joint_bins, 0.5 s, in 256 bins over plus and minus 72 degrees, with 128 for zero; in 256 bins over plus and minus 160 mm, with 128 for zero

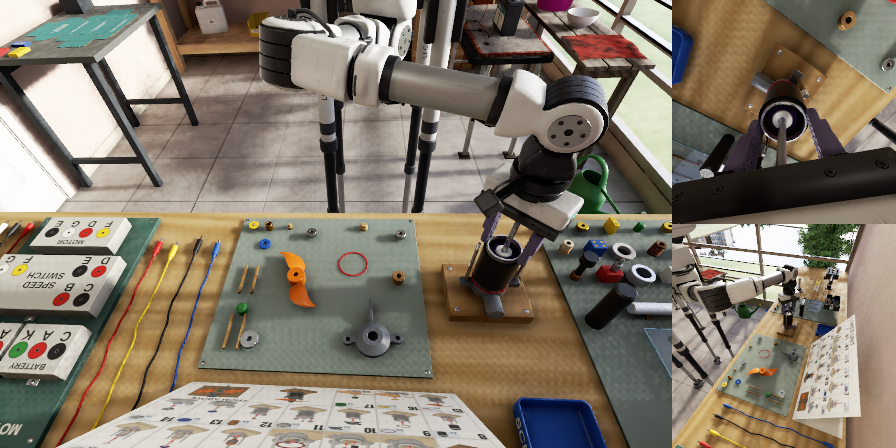R joints 29 106 -91 100 -75 87 -65, 715 187 144, 0 0 -100, -70 -71 0, 52. Torso joints 608. Base. Camera 1071 -28 582, -67 -9 -74, -7 100 -6

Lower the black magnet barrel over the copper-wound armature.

128 127 127 128 127 127 128 98 128 128 128 128
